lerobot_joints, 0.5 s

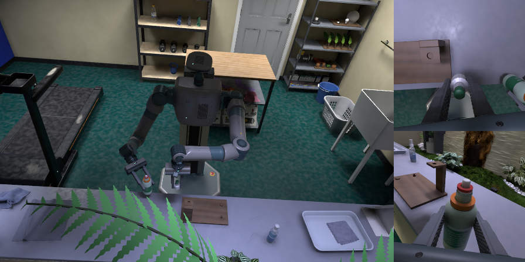R joints -2 23 14 125 -112 68 -34, 560 -256 128, 69 62 -38, 67 -74 0, 53. L joints 86 4 -80 81 -95 99 82, 614 -82 218, 0 -1 -100, 10 -99 1, 33. Torso joints 685. Base. Camera 1502 -27 1388, -76 2 -65, -3 100 7
{"right_j1.pos": -2.3, "right_j2.pos": 23.5, "right_j3.pos": 13.7, "right_j4.pos": 125.0, "right_j5.pos": -112.5, "right_j6.pos": 67.6, "right_j7.pos": -33.6, "right_grip.pos": 41, "left_j1.pos": 86.2, "left_j2.pos": 3.8, "left_j3.pos": -79.5, "left_j4.pos": 80.7, "left_j5.pos": -95.4, "left_j6.pos": 99.0, "left_j7.pos": 81.9, "left_grip.pos": 26, "t1.pos": 684.7, "forward.pos": 0.0, "left.pos": 0.0, "turn_left.pos": 0.0}

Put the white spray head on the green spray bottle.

{"right_j1.pos": -2.3, "right_j2.pos": 23.5, "right_j3.pos": 13.7, "right_j4.pos": 125.0, "right_j5.pos": -112.5, "right_j6.pos": 67.6, "right_j7.pos": -33.7, "right_grip.pos": 33, "left_j1.pos": 86.9, "left_j2.pos": -8.7, "left_j3.pos": -78.9, "left_j4.pos": 73.0, "left_j5.pos": -96.6, "left_j6.pos": 99.5, "left_j7.pos": 127.1, "left_grip.pos": 0, "t1.pos": 685.4, "forward.pos": 0.0, "left.pos": -0.1, "turn_left.pos": 0.0}
